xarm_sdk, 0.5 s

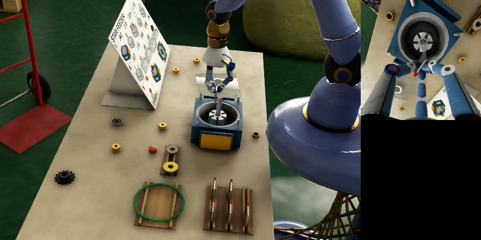R 416 -47 139, -8 9 -99, 98 21 -6, 1, tips 0 -10 145, 6 5 143, -5 5 143. Base. Camera 167 1191 980, 22 -76 -61, -95 -31 4
arm.set_servo_cartesian([416.3, -47.4, 138.9, -176.7, -5.8, 101.9])
arm.set_gripper_position(5)
arm.move_thumb(0.0, -10.0, 145.1)
arm.move_index(6.1, 5.0, 143.0)
arm.move_middle(-5.3, 5.1, 143.0)
base.move(0.0, 0.0, 0.0)

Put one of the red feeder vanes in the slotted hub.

arm.set_servo_cartesian([404.3, -53.2, 120.3, -176.7, -5.4, 101.9])
arm.set_gripper_position(0)
arm.move_thumb(0.0, 1.5, 138.8)
arm.move_index(-5.3, -2.8, 135.3)
arm.move_middle(5.5, -2.5, 135.7)
